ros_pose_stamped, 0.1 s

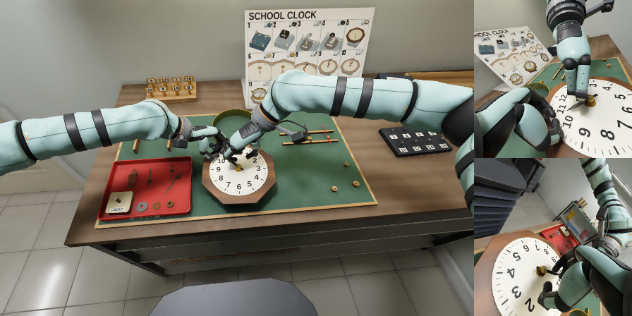R 452 -50 86, 0 1 -100, -20 98 1, 11, tips 15 23 91, 14 56 92, 6 37 62. L 483 5 64, -34 -36 -87, -71 70 -1, 0, tips 15 -31 90, 16 -48 91, 5 -37 62. Base. Head -5 46. Camera 148 -7 520, 58 -6 -81, -8 -100 1
right_pose: {position: {x: 0.4522, y: -0.0497, z: 0.0862}, orientation: {x: -0.099, y: 0.995, z: 0.003, w: 0.001}}
right_gripper: {position: 0.0114}
right_thumb: {thumb_x: 0.0147, thumb_y: 0.0225, thumb_z: 0.0906}
right_index: {index_x: 0.0143, index_y: 0.0565, index_z: 0.0917}
right_middle: {middle_x: 0.0057, middle_y: 0.0366, middle_z: 0.0622}
left_pose: {position: {x: 0.4833, y: 0.0047, z: 0.0644}, orientation: {x: 0.370, y: -0.893, z: 0.104, w: 0.234}}
left_gripper: {position: 0.0000}
left_thumb: {thumb_x: 0.0146, thumb_y: -0.0314, thumb_z: 0.0903}
left_index: {index_x: 0.0156, index_y: -0.0483, index_z: 0.0915}
left_middle: {middle_x: 0.0053, middle_y: -0.0367, middle_z: 0.0621}
base: {forward: 0.0000, left: 0.0000, turn_left: 0.000}
head: {pan: -0.086, tilt: 0.801}

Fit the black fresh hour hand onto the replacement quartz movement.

right_pose: {position: {x: 0.4446, y: -0.0448, z: 0.0862}, orientation: {x: -0.225, y: 0.974, z: 0.003, w: 0.000}}
right_gripper: {position: 0.0120}
right_thumb: {thumb_x: 0.0147, thumb_y: 0.0219, thumb_z: 0.0906}
right_index: {index_x: 0.0140, index_y: 0.0566, index_z: 0.0917}
right_middle: {middle_x: 0.0056, middle_y: 0.0367, middle_z: 0.0615}
left_pose: {position: {x: 0.4833, y: 0.0046, z: 0.0635}, orientation: {x: 0.370, y: -0.893, z: 0.104, w: 0.234}}
left_gripper: {position: 0.0001}
left_thumb: {thumb_x: 0.0141, thumb_y: -0.0310, thumb_z: 0.0902}
left_index: {index_x: 0.0148, index_y: -0.0477, index_z: 0.0917}
left_middle: {middle_x: 0.0052, middle_y: -0.0367, middle_z: 0.0626}
base: {forward: 0.0000, left: 0.0001, turn_left: 0.000}
